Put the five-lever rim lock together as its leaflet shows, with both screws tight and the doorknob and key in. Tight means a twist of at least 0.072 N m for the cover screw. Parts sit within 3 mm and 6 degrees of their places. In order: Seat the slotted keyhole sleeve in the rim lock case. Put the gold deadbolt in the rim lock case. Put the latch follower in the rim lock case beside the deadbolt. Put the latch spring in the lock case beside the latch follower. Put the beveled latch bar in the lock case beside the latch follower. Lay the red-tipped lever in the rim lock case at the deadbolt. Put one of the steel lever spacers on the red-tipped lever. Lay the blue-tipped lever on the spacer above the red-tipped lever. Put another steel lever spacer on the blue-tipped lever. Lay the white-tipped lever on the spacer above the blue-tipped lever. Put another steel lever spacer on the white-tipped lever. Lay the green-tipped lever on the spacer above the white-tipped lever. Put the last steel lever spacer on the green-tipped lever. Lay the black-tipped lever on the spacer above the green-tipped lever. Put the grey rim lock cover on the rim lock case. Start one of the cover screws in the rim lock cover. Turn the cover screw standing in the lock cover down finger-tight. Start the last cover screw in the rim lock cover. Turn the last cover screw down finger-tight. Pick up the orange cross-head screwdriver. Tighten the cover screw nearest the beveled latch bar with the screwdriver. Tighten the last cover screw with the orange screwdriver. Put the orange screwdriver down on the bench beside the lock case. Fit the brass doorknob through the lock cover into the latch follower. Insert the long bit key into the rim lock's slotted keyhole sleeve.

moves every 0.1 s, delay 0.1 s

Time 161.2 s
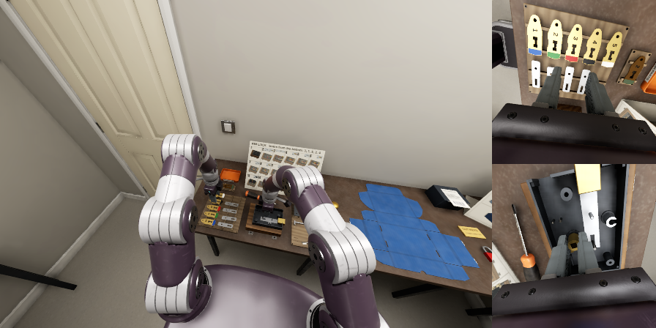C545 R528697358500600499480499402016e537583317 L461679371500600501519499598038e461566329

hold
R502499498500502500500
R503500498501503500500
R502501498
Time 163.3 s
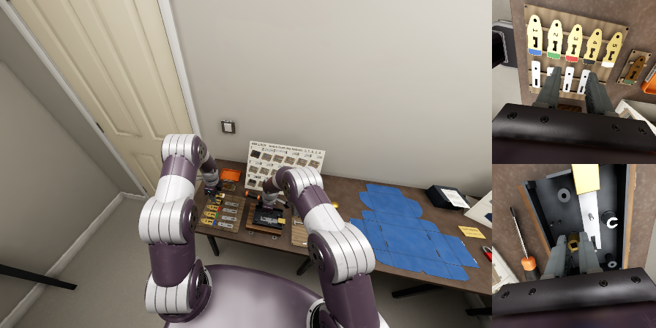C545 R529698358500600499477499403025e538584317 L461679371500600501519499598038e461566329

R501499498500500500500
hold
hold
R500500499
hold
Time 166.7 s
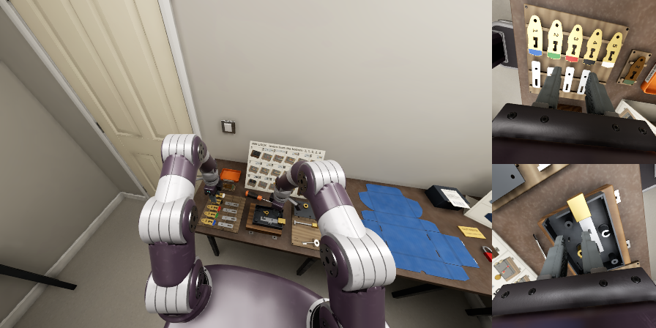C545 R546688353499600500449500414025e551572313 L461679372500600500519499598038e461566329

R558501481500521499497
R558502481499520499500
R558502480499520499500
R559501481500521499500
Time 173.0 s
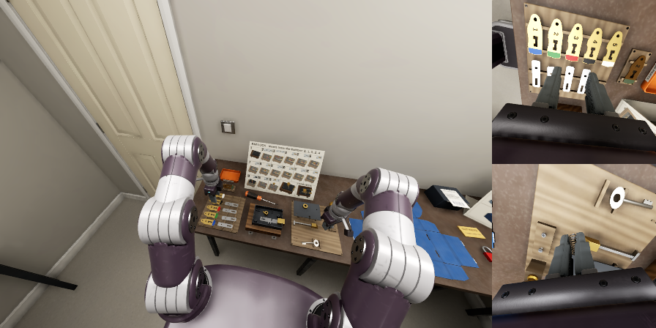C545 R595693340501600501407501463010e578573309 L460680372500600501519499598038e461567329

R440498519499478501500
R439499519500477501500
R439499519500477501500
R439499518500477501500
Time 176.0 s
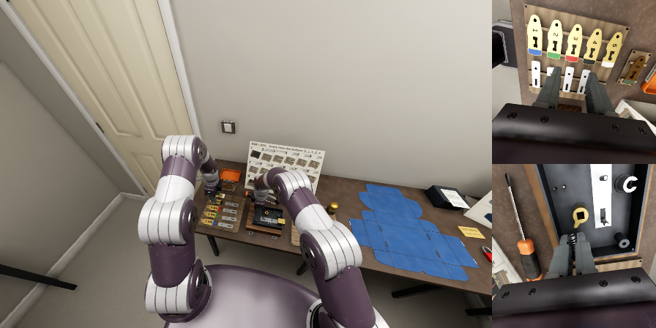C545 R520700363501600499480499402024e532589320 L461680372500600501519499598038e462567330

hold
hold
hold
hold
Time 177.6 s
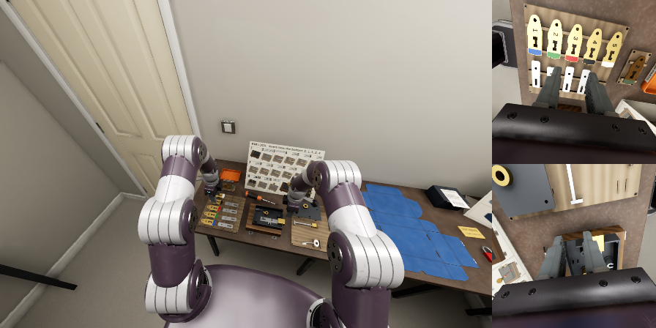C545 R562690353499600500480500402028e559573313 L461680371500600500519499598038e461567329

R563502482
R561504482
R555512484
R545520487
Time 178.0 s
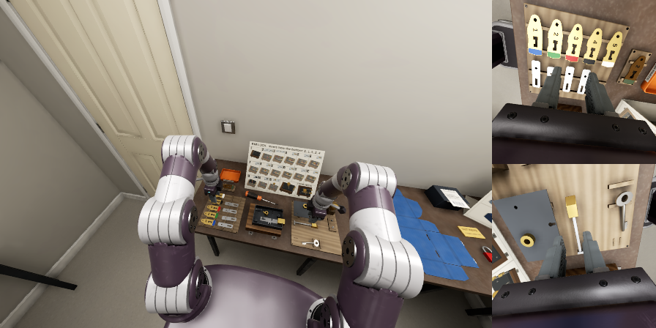C545 R587693346499600500480499402028e575575311 L460680372500600501519499598038e461567329

R529523492
R513521496
R503512498
R500503499
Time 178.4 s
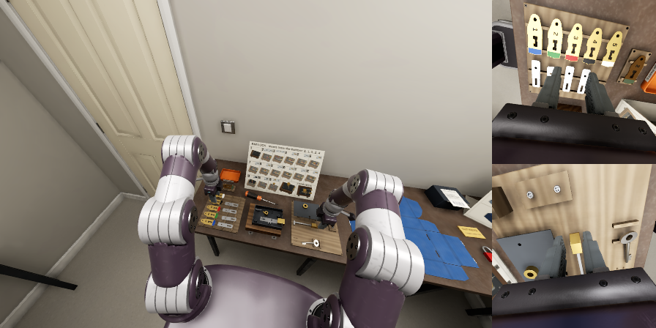C545 R595701344499600499480499402028e581582312 L460680371500600501519499598038e461567329

hold
hold
R500504498
R499510498
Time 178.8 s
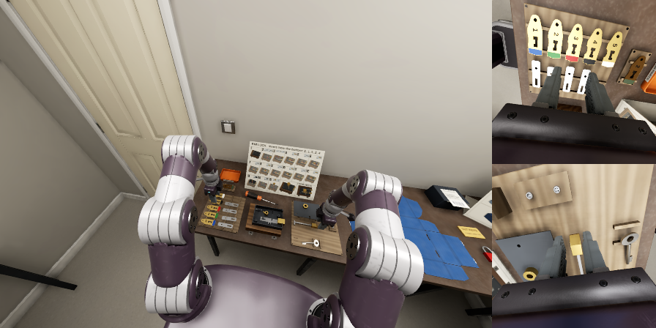C545 R595702344500600500480500402028e581583312 L460680372500600501519499598038e461567329

R499512499
R500511500
R500510499
R500508499
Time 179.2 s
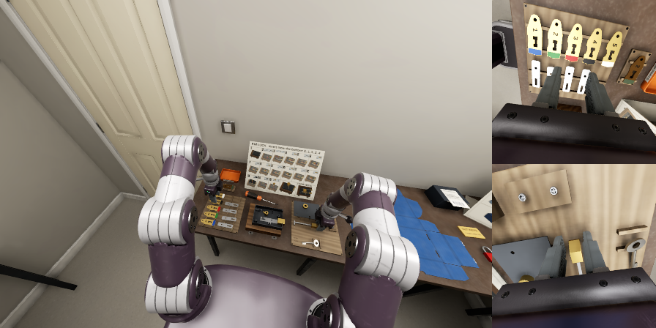C545 R595707344500600499480499402028e582587314 L460680371500600501519499598038e461567329

R500505499
hold
hold
R500498499500499500479
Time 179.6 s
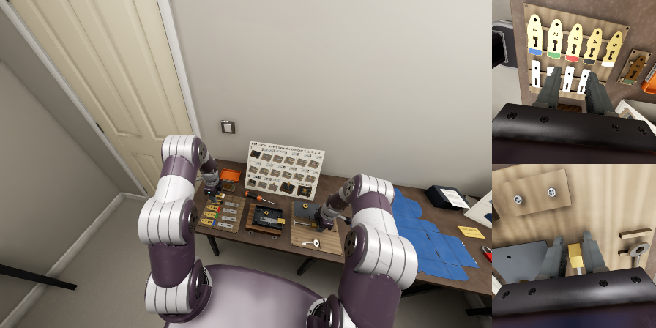C545 R595709344500600499480499402028e582588314 L460680371500600501519499598038e461567329

hold
hold
hold
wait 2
R499486499
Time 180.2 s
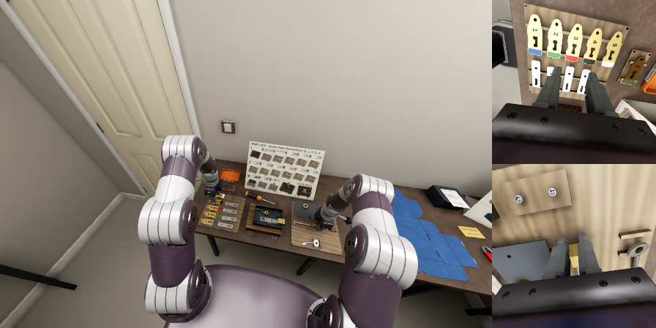C545 R595709343499600499481499402017e582588314 L460680371500600501519499598038e461567329

R497471500
R487460503
R473458507
R456472513
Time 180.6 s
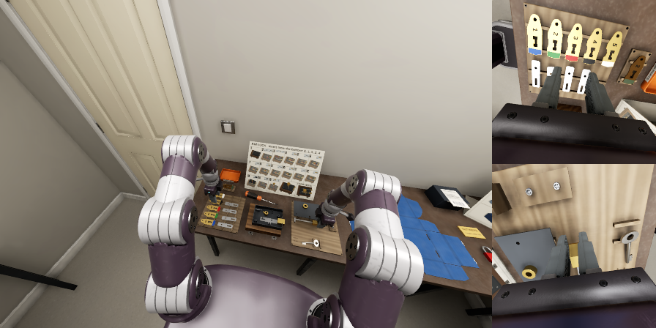C545 R591696345500600500481500402017e576576311 L460680371500600500519500598038e461567329

R443489518
R439498520
R440500520
R448501516
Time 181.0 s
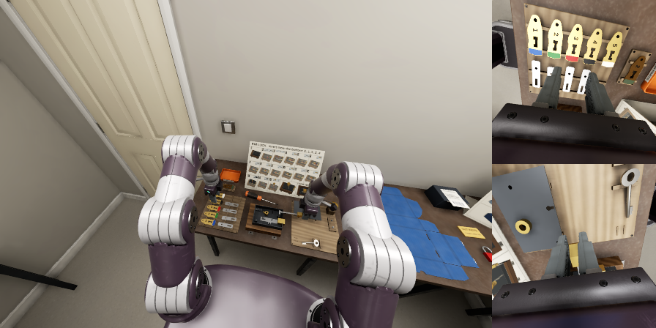C545 R572692352501600499481499402017e564575314 L461680372500600501519499598038e461567329

R461502511
R477505506
R490507502501501501500
R497505500
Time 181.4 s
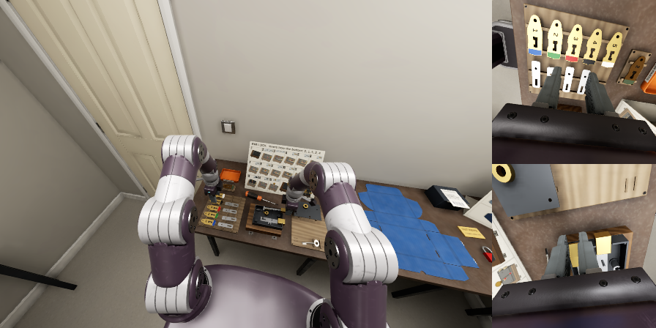C545 R555693357501600499481499402017e554578316 L461680371500600501519499598038e462566329

hold
R500499499
hold
R500499499500500501500
R501500499500499503500
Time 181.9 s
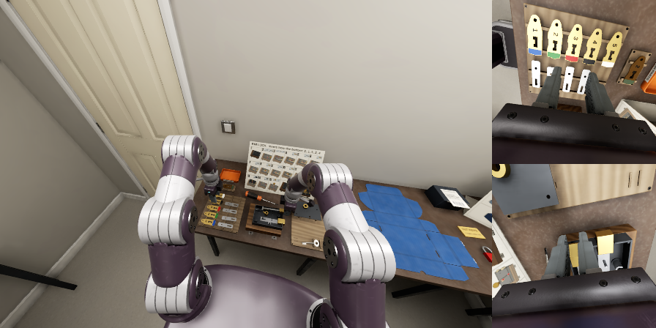C545 R554695357500600500480500402017e554579317 L461680371500600501519499598038e461567329

R501500499501499505500
R501500498
R501500498
R500500499
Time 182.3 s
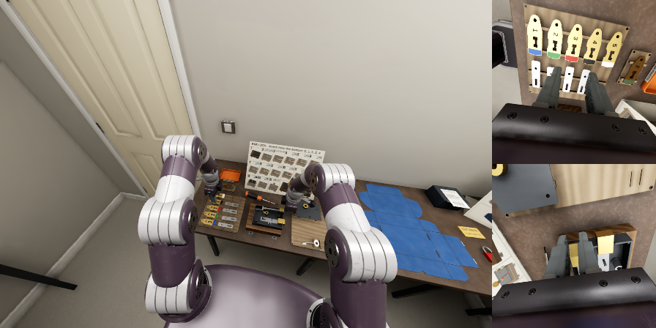C545 R554695357496600500481499402017e555579317 L460680371500600501519499598038e461567329

R500499500
R500499499
R500500498
R500500499
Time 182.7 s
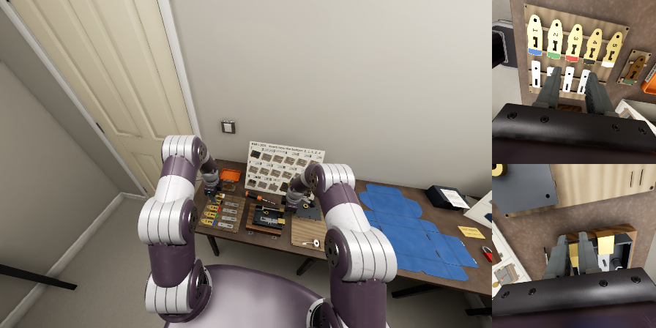C545 R554696357496600500481499402017e555580317 L461680371500600501519499598038e461567329

hold
hold
R500499498
R500500498
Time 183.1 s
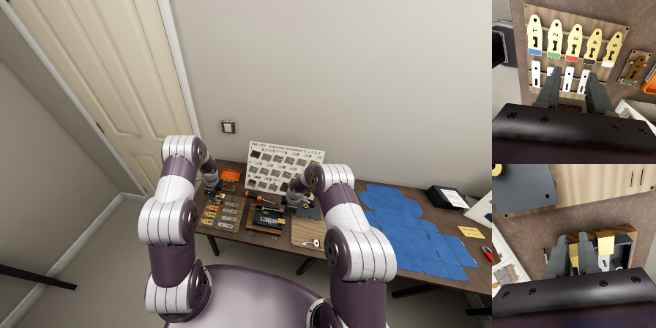C545 R554696357496600500481499402017e555580317 L461680371500600501519499598038e461567329

R500501499
hold
hold
hold
R501502499
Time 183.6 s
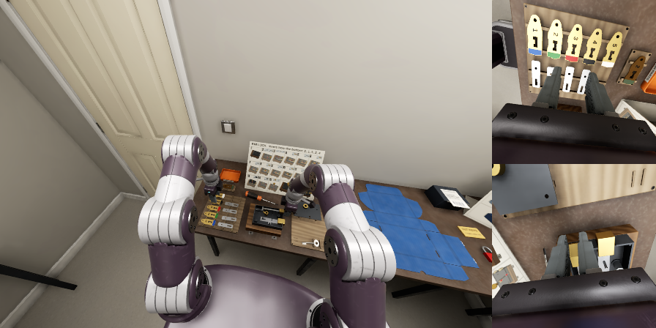C545 R554696357496600500481499402017e555580317 L460680371500600501519499598038e461567329

R501506499
R500506499
R500505499
hold
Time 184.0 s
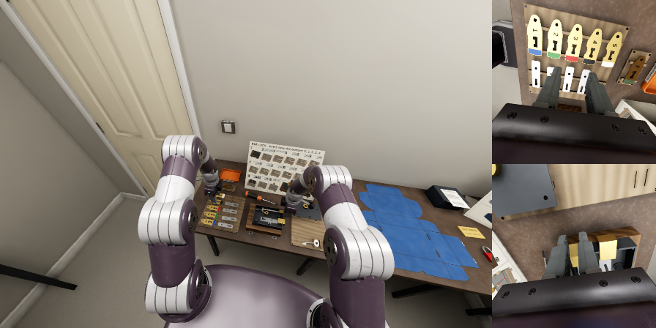C545 R554699357496600500481499402017e555583318 L460680371500600501519499598038e461567329

hold
hold
R500503499
R500506499
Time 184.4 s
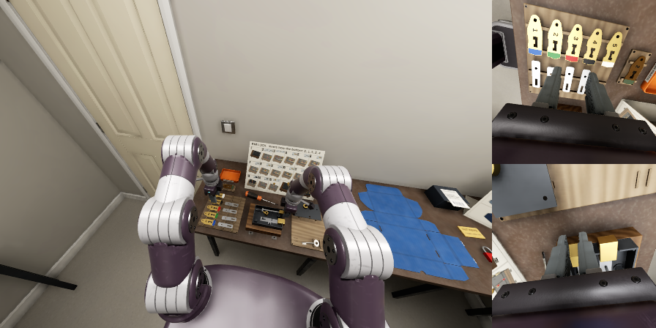C545 R554700358496600500481499402017e555583319 L461680371500600501519499598038e461566329

R500504499
hold
hold
R501500499500499500515
R501500499500499500509
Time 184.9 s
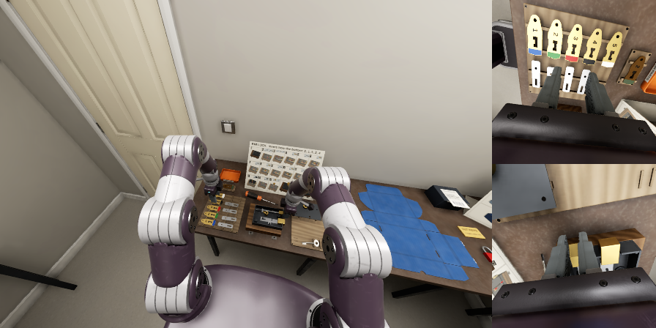C545 R554701357495600500481499402017e555584319 L461680371500600501519499598038e461567329

hold
hold
hold
hold
R500488499 L501507498
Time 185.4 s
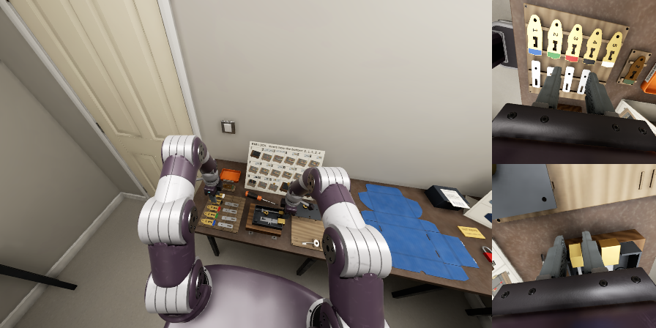C545 R554702357495600500482499402026e555585319 L461680371500600501519499598038e461567329

R501477498500501500500 L501516498
R505470497500506500500 L501525497
R510470497499513500500 L501530497500500499494
R515479497498522499500 L502533497
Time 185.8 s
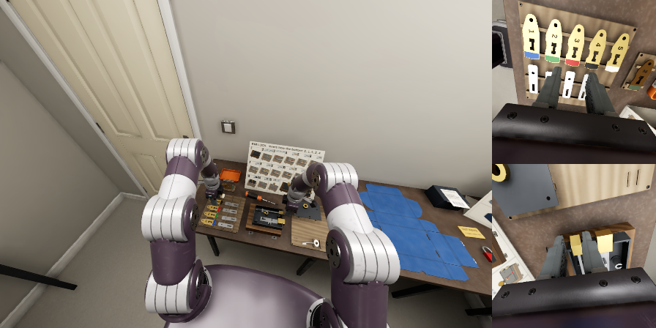C545 R555692357495600501476500403026e556578316 L461688371500600500519500598037e461571332

R519489496498531499500 L502532496
R522494496499535499500 L501524497
R523495496499536499516 L501515498
R524495495499536499500 L501507498
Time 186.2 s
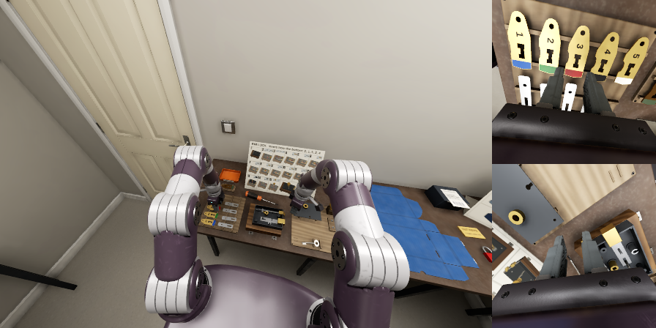C545 R565687356497600500430498429035e561573313 L461701370501600500519500598032e461582337

R523495495499535499500
R523495495499535499500
R523495495499535499500
R523496495499535499500
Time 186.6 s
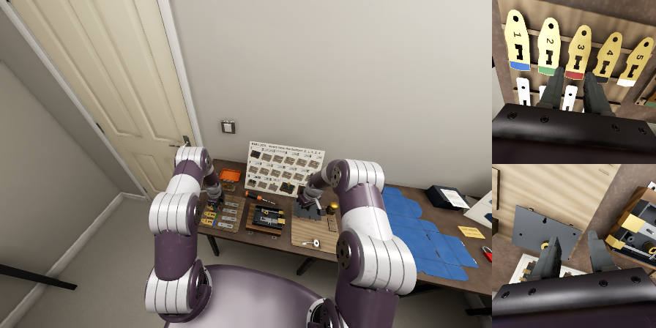C545 R575685354499600500403499474042e566572312 L461702370501600500519500598032e461582337

R522496496500534499500
R518496496500528499500
R514497496500521500500
R507498498500511500500
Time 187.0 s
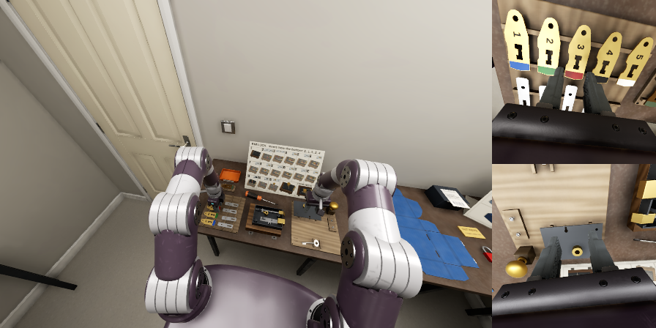C545 R583684353500600500401500516042e571571311 L461702370501600500519500598032e461582337

hold
hold
hold
hold
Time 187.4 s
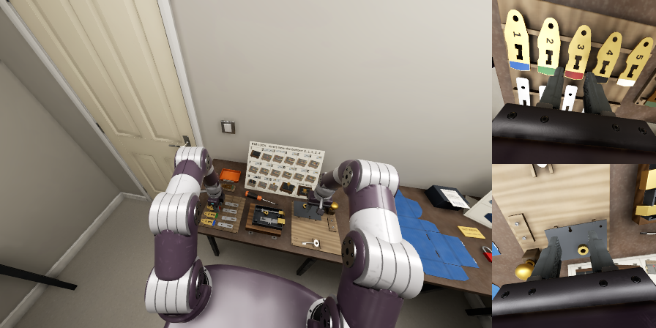C545 R583684353500600500402500519042e571571311 L461702370501600500519500598032e461582337

L500504499
L500508499
L499508500
L499505500
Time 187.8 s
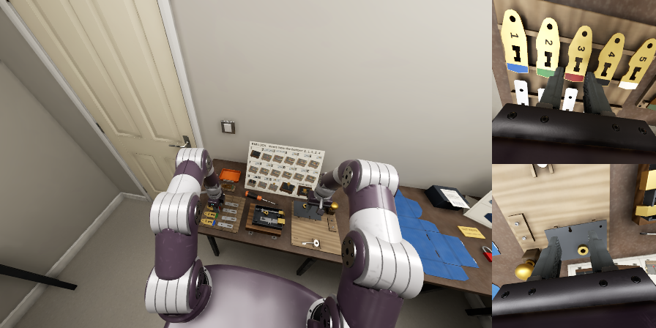C545 R583684353500600500402500519042e571571311 L461704370501600500519500598032e461585338

L500502499
hold
hold
hold
L500499499501500500488
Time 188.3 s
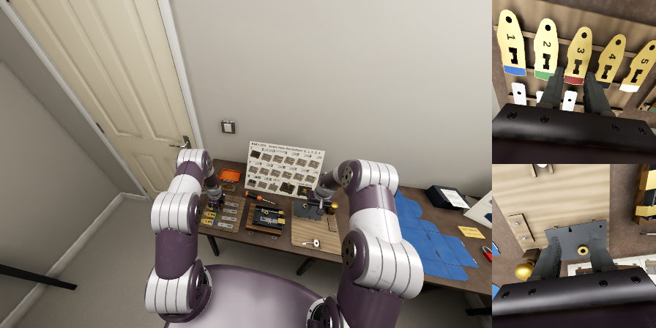C545 R583684353500600500402500519042e571571311 L461705370501600500519500598032e461586338

hold
hold
hold
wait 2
L500488499
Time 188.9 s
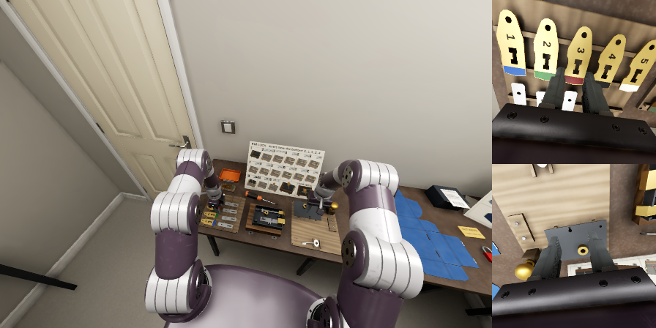C545 R583684353500600500402500519042e571571311 L461705370501600501519499598029e461585338

L503477498
L515468494
L530465490
L544476487
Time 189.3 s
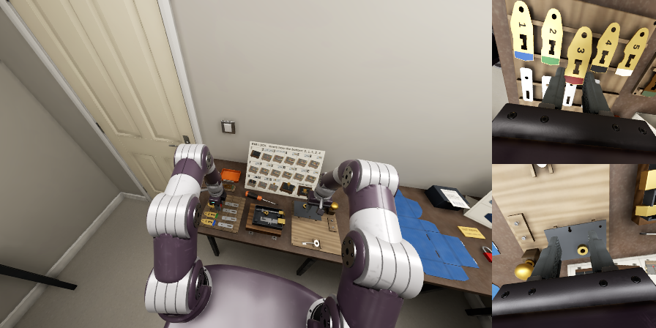C545 R583684353500600500402500519042e571571310 L466695369501600502519498598029e463578335

L552491484
L556498484499500500500
L557499484
L556500483
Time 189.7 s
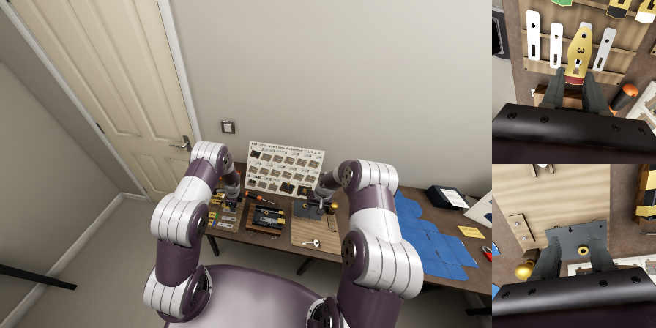C545 R583684353500600500402500519042e571571311 L491691362500600501519499598029e481573329

L556500483
L556499483
L556499483
L556500483
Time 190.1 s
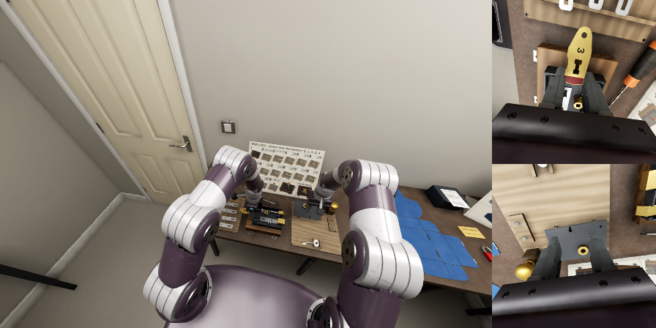C545 R583684353500600500402500519042e571571311 L512691357500600501519499598029e492574325

L554500484
L544501486
L533503489
L519505494
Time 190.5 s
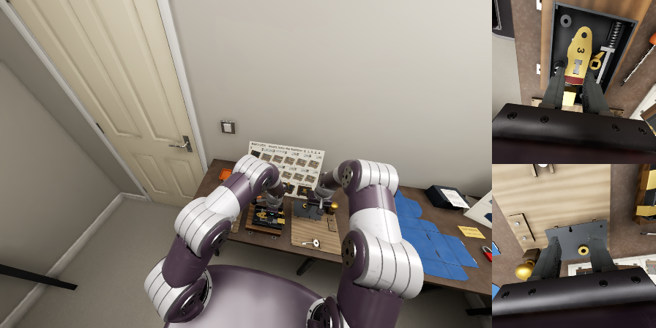C545 R583684353500600500402500519042e570571311 L532691351500600501519499598029e504577320

L508507497
hold
L499501499
hold
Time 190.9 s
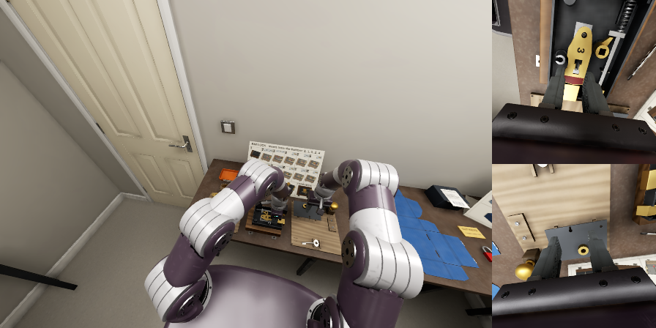C545 R583684353500600500402500519042e570571311 L536694350501600500519499598029e508580319

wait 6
L498500500
L498501500
L499501500
L499501500
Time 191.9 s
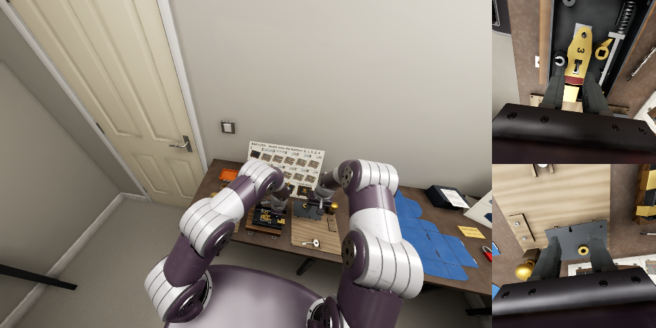C545 R583684353500600500402500519042e570571311 L536694350501600500519499598029e508581319

L499500499
L499500498
hold
L500500499
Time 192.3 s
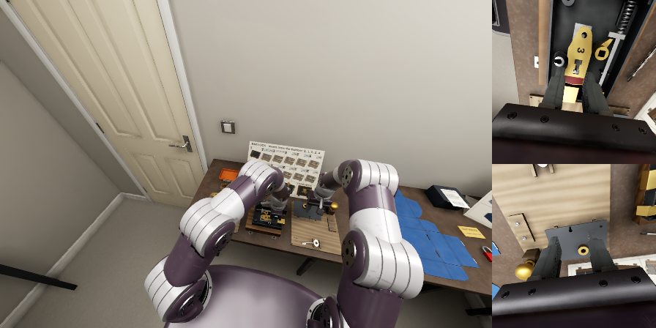C545 R583684353500600500402500519042e570571311 L536695350501600500519499598029e508581319

hold
L499500498
L499499499
L499499500
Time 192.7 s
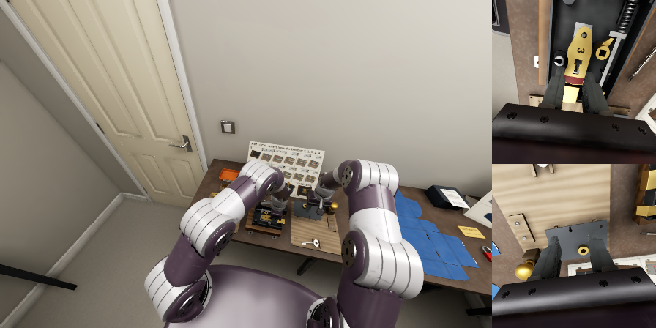C545 R583684353500600500402500519042e570571311 L536695350501600501519499598029e508581319

L499500500
L499501499
R499499499
L498500499
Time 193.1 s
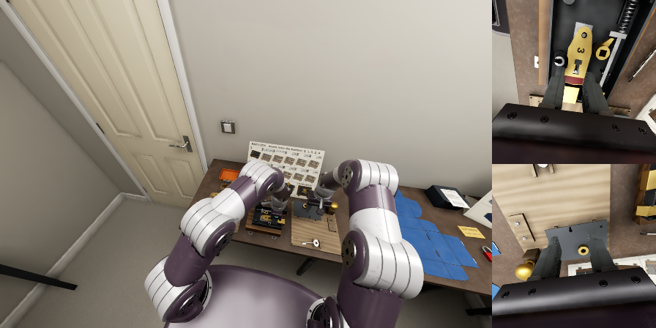C545 R583684353500600500402500519042e570571311 L536695350501600500519499598029e508582320

hold
hold
L498503499
L498506499500500501500
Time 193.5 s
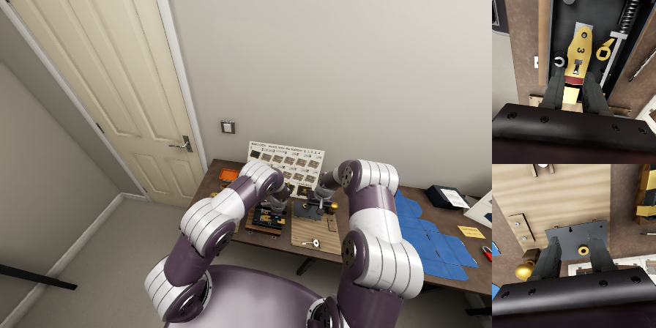C545 R583684353500600500402500519042e570571311 L536695350501600500519499598029e508581319

L498508499
L498507500
L498504500
L498501499
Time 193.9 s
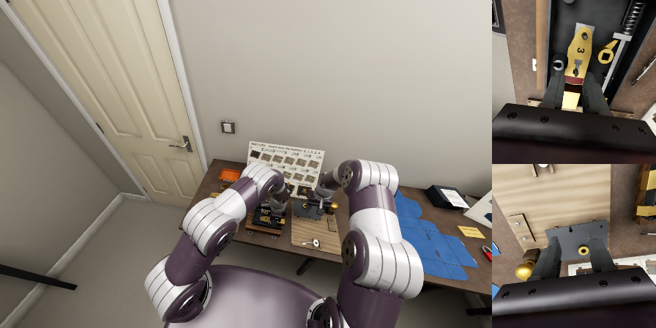C545 R583684353500600500402500519042e570571311 L536699350500600500519500598029e509584320

hold
hold
L498499500500500500515
L498499500500500500505
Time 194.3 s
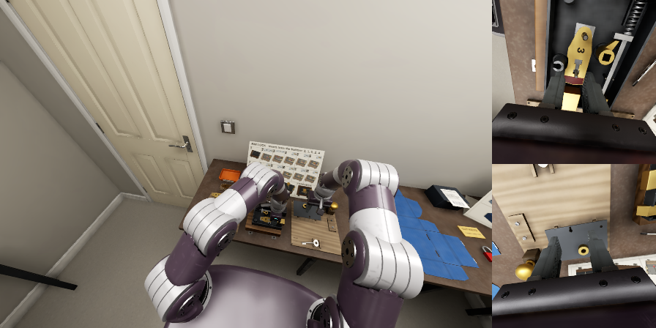C545 R583684353500600500402500519042e570571311 L536699350500600500519500598029e509584320

L499499499
hold
hold
hold
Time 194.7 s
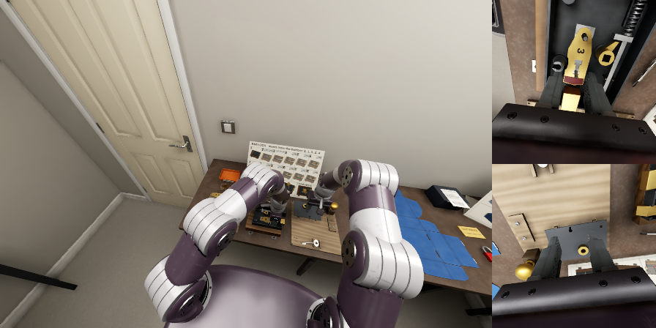C545 R583684353500600500402500519042e570571311 L536699350500600500519500598034e509584320

L499487500
L496476501
L482473504500500499500
L465476508
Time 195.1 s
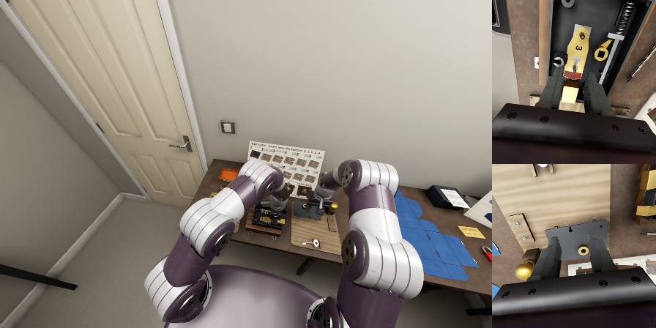C545 R583684353500600500402500519042e570571311 L535693351501600501519499598034e508581319

L451486513500500499500
L444496516499500498500
L442502516
L442503516500500499492
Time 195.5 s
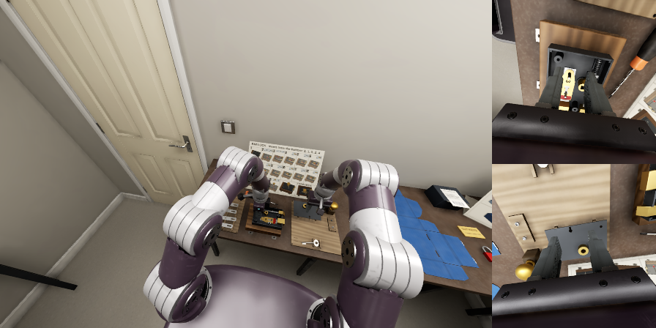C545 R583684353500600500402500519042e571571311 L511688357504600500519499598034e491572324

L442503516500500499500
L442503516500500499500
L441505515500500499500
L443508515500500499500
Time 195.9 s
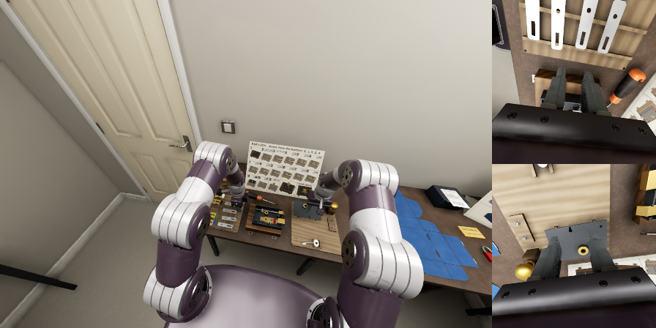C545 R583684353500600500402500519042e571571311 L486690364506600500519499598026e475573330

L453517513500500499500
L465525509
L480525505500500500500
L492520502
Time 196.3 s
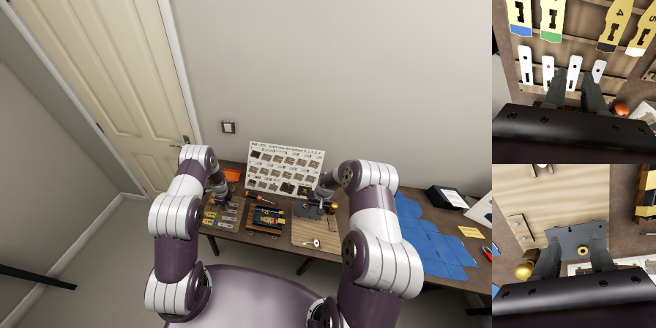C545 R583684353500600500402500519042e571571310 L471699368508600499519500598026e465581335

L497511500
L499503498
hold
L500499499
